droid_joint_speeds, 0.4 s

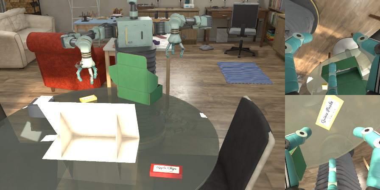R joints 87 53 -79 87 129 -121 -124, 532 -359 128, -1 1 -100, -94 -33 1, 92, tips 0 -54 146, 47 27 146, -46 27 146. L joints 107 55 -88 127 147 -118 -12, 378 240 214, 2 -1 -100, 58 81 0, 89, tips 0 53 147, 45 -26 147, -45 -26 147. Torso joints 264. Base. Camera 2217 -242 762, -90 12 -41, 14 99 -2

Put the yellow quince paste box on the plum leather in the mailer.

[-0.29, -0.06, 0.13, -0.22, -0.32, 0.23, -0.36, 0.35, 0.000, 0.000, 0.000, 0.000, 0.000, 0.000, 0.000, 0.000, 0.000, 0.00, 0.00, 0.00, 0.00, 0.00, 0.00, 0.00, 0.37, 0.000, 0.000, 0.000, 0.000, 0.000, 0.000, 0.000, 0.000, 0.000, 0.000, 0.000, 0.000, 0.000]
